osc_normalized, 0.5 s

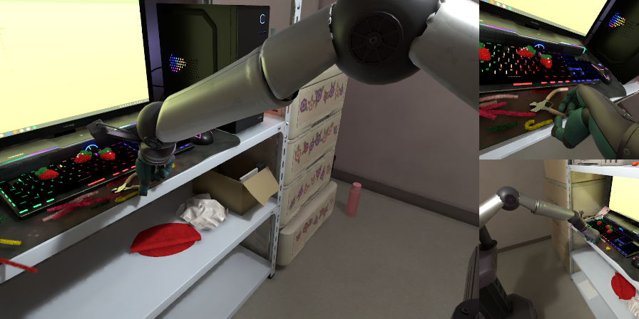R 13 763 -2, -15 17 -97, 67 74 2, 1, tips 17 34 106, 18 58 108, 6 44 74, -10 40 66, -21 39 60. Camera -321 244 374, 71 54 -45, 61 -79 2

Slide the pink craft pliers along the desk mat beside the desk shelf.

[0.006, 0.000, 0.002, 0.000, 0.000, 0.000, 1.00, 0.007, 0.057, -0.038, 0.013, -0.059, -0.041, -0.003, -0.001, -0.020, 0.002, -0.001, -0.021, 0.003, 0.000, -0.023]
